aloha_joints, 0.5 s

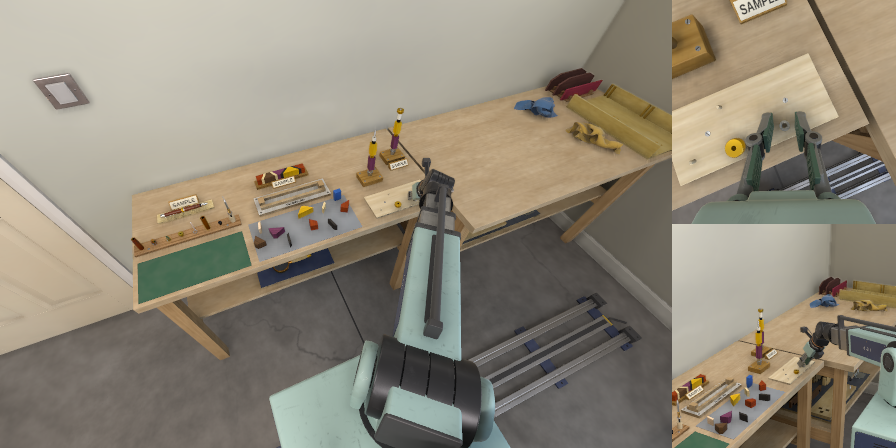R joints 40 77 56 57 15 -45 154, 596 -409 31, 52 -21 -83, -37 -93 0, 28. Torso joints 656. Camera 24 141 838, 56 -23 -80, -39 -92 0
[0.703, 1.346, 0.056, 0.057, 0.255, -0.787, 2.689, 0.29, 0.656]

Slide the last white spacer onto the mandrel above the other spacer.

[0.703, 1.344, 0.056, 0.057, 0.255, -0.785, 2.689, 0.11, 0.656]
